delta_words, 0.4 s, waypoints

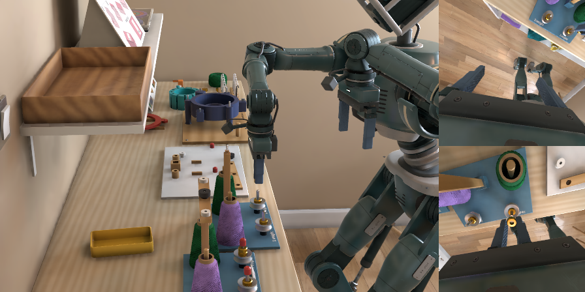R 100 715 1602, -1 100 0, -7 -1 100, 19. L 308 529 1421, 0 100 0, -27 0 96, 110. Base. Camera 830, 0 36 93, 100 0 0

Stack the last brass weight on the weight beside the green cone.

R down 10 close 6 L right 0 B500500500
